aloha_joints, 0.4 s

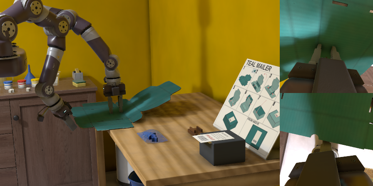R joints -37 63 46 97 9 -59 8, 331 -25 747, 50 19 -84, 36 -93 0, 0. L joints -22 71 21 51 -2 36 -68, 536 8 795, 3 0 -100, -100 2 -3, 35. Torso joints 781. Base. Camera 132 -2035 1322, 24 95 -21, 97 -26 -4
[-0.385, 1.245, 0.359, 0.886, -0.028, 0.621, -1.179, 0.37, -0.637, 1.094, 0.809, 1.700, 0.164, -1.025, 0.145, 0.00, 0.781, 0.000, 0.000, 0.000]

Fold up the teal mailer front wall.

[-0.385, 1.276, 0.355, 0.866, -0.027, 0.613, -1.179, 0.36, -0.630, 1.091, 0.806, 1.701, 0.159, -1.019, 0.142, 0.00, 0.780, 0.000, 0.000, 0.000]
